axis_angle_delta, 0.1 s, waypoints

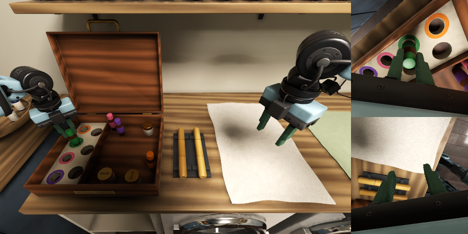R 422 -259 197, 0 0 -100, -90 -43 0, 50. L 522 392 91, 0 0 -100, 66 -75 1, 21. Base. Head 0 42. Camera 151 0 500, 74 0 -67, 0 -100 0

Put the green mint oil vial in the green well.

right position: 0.0 0.0 0.0; rotation: 0.47 0.75 0.46 0.2
left position: -0.1 0.0 -0.9; rotation: -0.24 0.95 0.19 0.4; gripper: 0.0
base: 0.0 0.0 0.0
head: 0.1 -0.7
